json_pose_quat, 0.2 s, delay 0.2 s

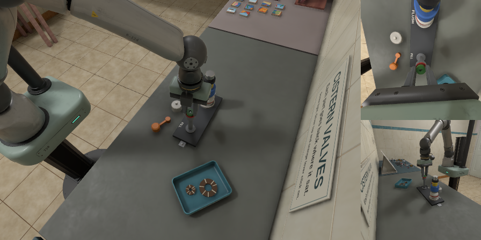R 537 300 134, 0 0 -100, 98 17 0, 24. Camera 712 -33 646, -30 46 -83, 87 49 -4
{"arm": {"position": [0.537, 0.300, 0.134], "rotation": [0.000, 0.642, 0.766, -0.001], "gripper": 0.024}}

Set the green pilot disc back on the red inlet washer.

{"arm": {"position": [0.537, 0.300, 0.132], "gripper": 0.043}}
